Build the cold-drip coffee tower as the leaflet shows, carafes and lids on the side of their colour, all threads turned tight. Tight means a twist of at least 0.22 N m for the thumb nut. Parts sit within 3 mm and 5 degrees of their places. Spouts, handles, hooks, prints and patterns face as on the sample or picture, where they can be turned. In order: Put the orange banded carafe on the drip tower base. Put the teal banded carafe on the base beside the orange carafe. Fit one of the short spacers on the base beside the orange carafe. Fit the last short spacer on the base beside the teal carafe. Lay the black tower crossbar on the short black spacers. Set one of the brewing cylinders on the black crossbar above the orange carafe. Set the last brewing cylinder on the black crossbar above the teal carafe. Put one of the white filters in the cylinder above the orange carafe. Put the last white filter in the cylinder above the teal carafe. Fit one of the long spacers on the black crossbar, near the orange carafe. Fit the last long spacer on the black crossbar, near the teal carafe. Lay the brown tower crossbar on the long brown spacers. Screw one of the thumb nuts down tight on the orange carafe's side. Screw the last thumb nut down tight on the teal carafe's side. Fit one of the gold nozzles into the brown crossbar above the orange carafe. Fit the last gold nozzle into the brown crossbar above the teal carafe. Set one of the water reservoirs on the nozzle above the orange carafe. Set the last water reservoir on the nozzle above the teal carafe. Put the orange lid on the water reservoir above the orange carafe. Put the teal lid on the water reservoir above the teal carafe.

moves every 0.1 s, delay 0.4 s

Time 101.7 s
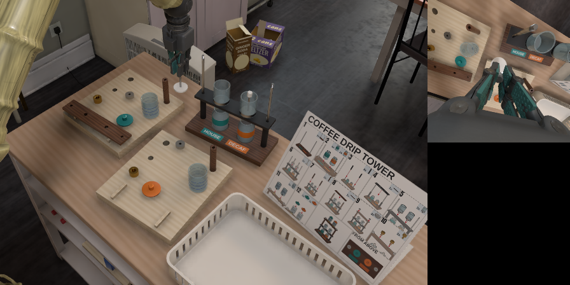C548 R480729538500600500585500447011e431597458

R529507516
R516513510
R505513504
R500508501
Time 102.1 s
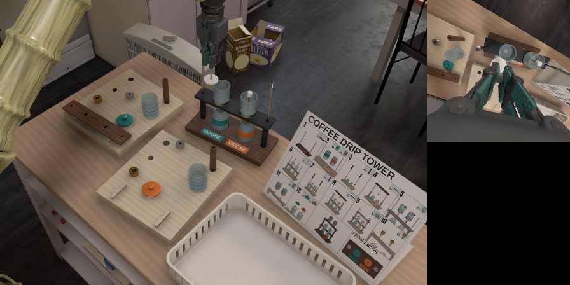C548 R504723541499600499585500448011e444603456

R498505500
hold
R499501500
hold
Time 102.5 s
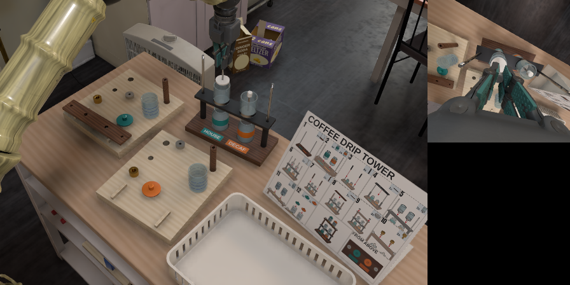C548 R511728545500600500585500448011e449612459

hold
hold
hold
hold
R499501500
